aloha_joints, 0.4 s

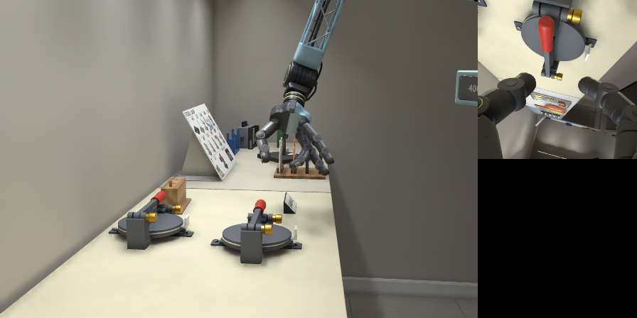R joints 64 50 10 111 51 44 102, 516 -368 1094, 45 49 -75, -86 47 -21, 50, tips 0 -38 176, 30 123 159, 0 36 178, -30 124 157. Torso joints 792. Camera 1142 933 1345, -36 -92 -17, -93 36 0
[1.125, 0.878, 0.168, 1.934, 0.887, 0.773, 1.779, 0.33, 0.000, -0.038, 0.176, 0.030, 0.123, 0.159, 0.000, 0.036, 0.178, -0.030, 0.124, 0.157, 0.792]

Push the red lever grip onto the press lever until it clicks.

[1.127, 0.874, 0.163, 1.934, 0.880, 0.785, 1.781, 0.33, 0.000, -0.038, 0.176, 0.030, 0.125, 0.156, 0.000, 0.036, 0.178, -0.030, 0.124, 0.158, 0.793]
